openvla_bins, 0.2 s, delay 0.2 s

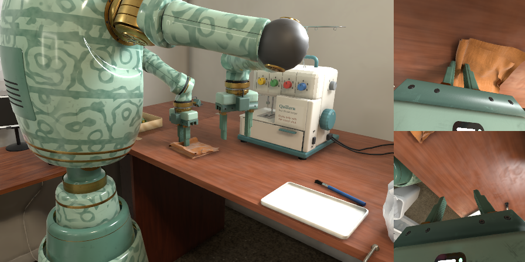R 113 7 931, 1 95 30, 94 -12 33, 66. L -47 40 1184, 2 96 28, 65 20 -73, 20. Base. Camera 416, 0 -95 -31

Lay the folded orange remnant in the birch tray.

128 128 128 128 128 128 153 129 129 128 128 128 128 28 128 128 128
